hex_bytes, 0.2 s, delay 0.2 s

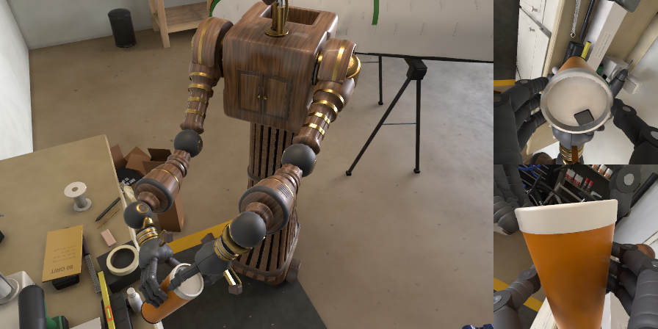R -182 888 432, 49 30 -82, -63 -53 -57, 69, tips 0 -46 144, 23 42 146, 0 41 146, -23 39 147. L -134 832 437, -61 79 -8, -62 -54 -57, 80, tips 0 50 145, 23 -41 146, 0 -47 147, -23 -42 147. Camera 1165, 0 70 71, 100 -1 0

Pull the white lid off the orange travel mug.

80080080080080080090F8008008008008008008008008008008008007FD8017ED8008008007F1800800800800800800800800800800800800
